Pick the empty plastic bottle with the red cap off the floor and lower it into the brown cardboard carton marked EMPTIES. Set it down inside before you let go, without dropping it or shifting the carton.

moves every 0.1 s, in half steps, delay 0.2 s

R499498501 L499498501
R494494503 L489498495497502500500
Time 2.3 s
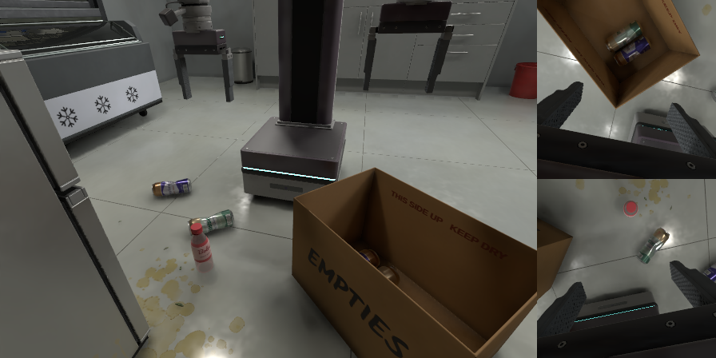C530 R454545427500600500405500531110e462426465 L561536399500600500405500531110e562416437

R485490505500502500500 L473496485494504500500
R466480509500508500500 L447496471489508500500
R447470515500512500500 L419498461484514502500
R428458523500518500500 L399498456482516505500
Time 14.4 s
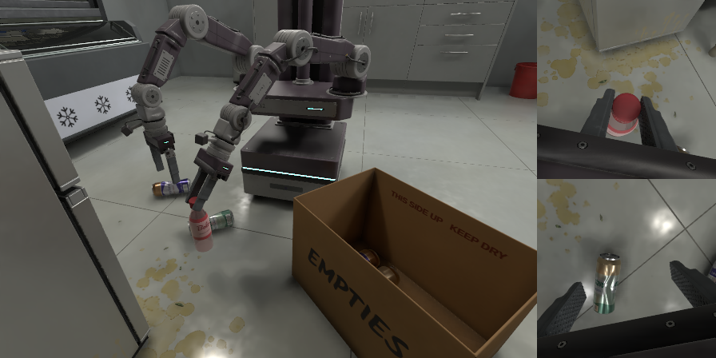C530 R405614450500600500431500573110e435502486 L438610401453579461436500577032e510519461

L508478497500498500500
L518456493500496500500
L535430487500494500500
L546412481500492500500
L555400478500490500500
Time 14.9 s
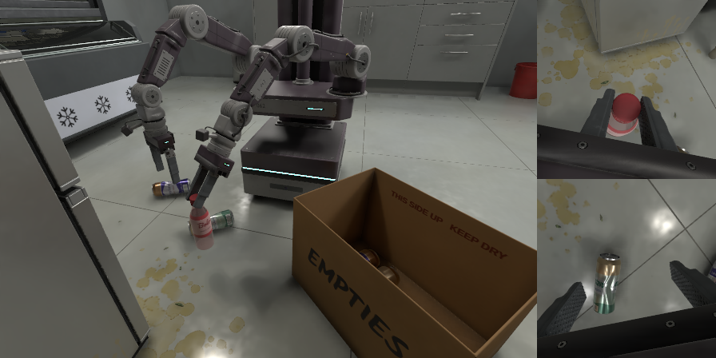C530 R405614450501600500431500573110e435502486 L442602400454579459434500575032e513512462

L557398475500490500500
L560398472500490500500
L559400473501488499500
L562402473501488499500
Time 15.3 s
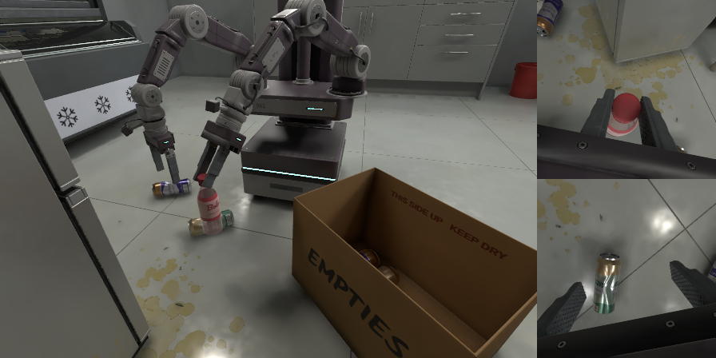C530 R405614450501600500431500573110e435502486 L452584395456578456430500571032e522496464

L567404470500486500500
L574410469500486500500
L580416466500484500500
L587426461500482500500
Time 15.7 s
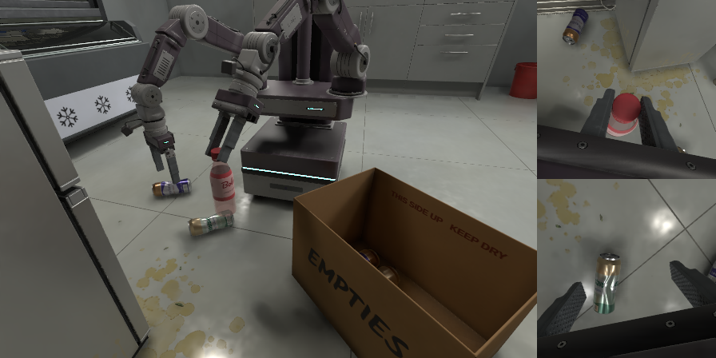C530 R405614450501600500431500573110e435502486 L465564389460579453424500565032e532485467

L595436458499480499500
L601448455499478499500
L605458454500478500500
L609470452500476500500
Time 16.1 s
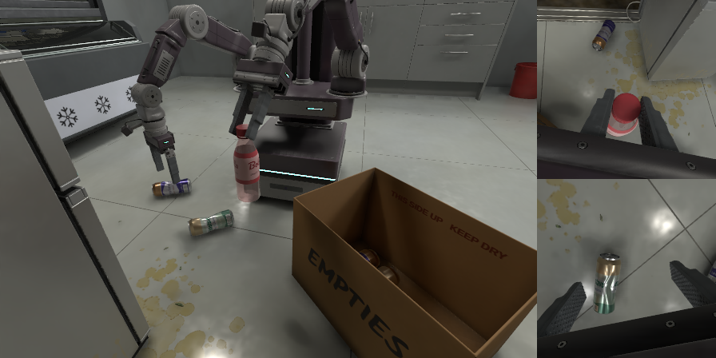C530 R405614450500600500431500573110e435502486 L486549380467579447415500553032e541479469

L611480454501476499500
L612490452500476497500
L612494452499476499500
L612498452499476499500
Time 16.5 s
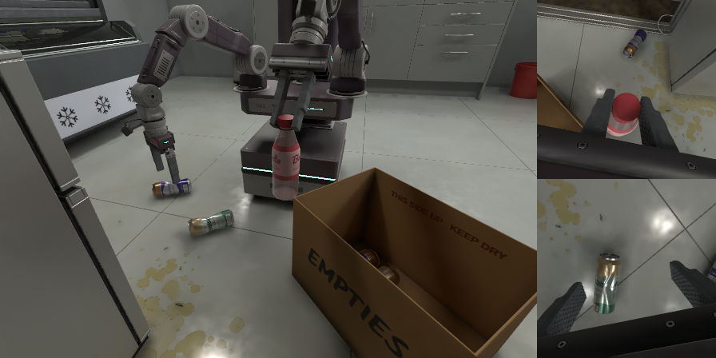C530 R405614450500600500431500573110e435502486 L506544372475579444408499540032e549478467

L612498452499476499500
L612500452499476499500
L612502455500476500500
L612506455500476500500
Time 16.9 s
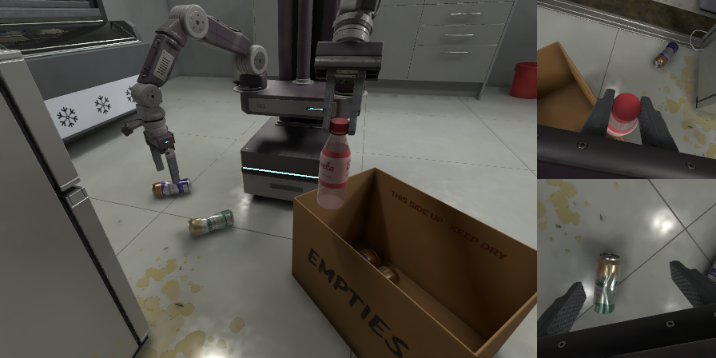C530 R405614450500600500431500573110e435502486 L529544362485579440403500524032e555479463

L611512454499478499500
L605530457499478499500
L598546458499480499500
L584566464499484499500
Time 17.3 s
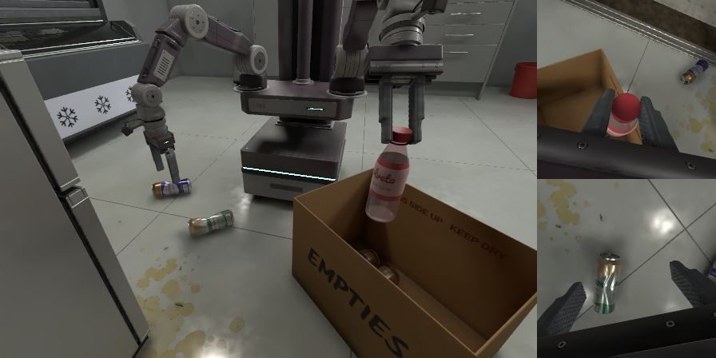C530 R405614450500600500431500573110e435502486 L555548351496579439400500506032e561485456

L572584472499488499500
L550600479499490499500
L532610487
L515614495500496500500
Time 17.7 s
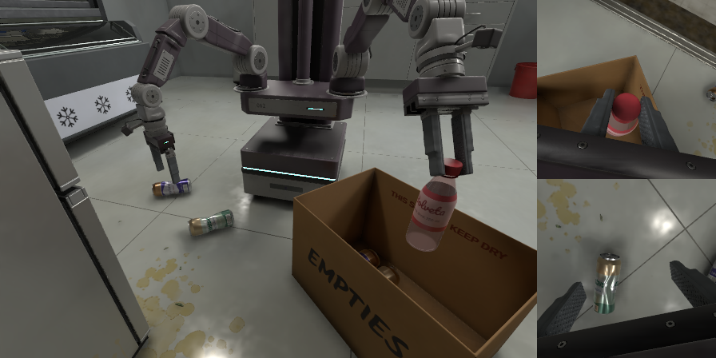C530 R405614450500600500431500573110e435502486 L569562345501579439400500498032e566494448

L507614498
L500616500
L499616501
L499616501
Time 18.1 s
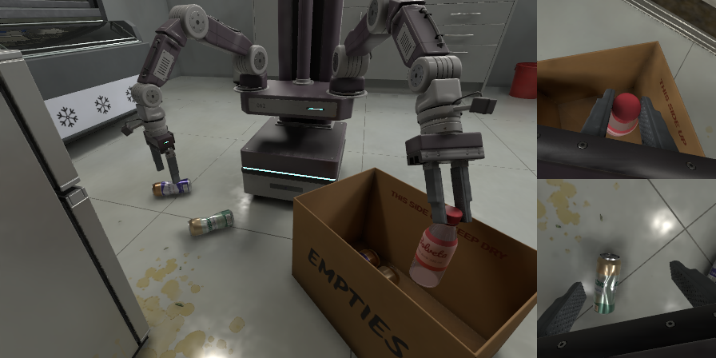C530 R405614450500600500431500573110e435502486 L573589344503579439400500495032e568505441

L499616501
L499614501
L499610501
L499598501
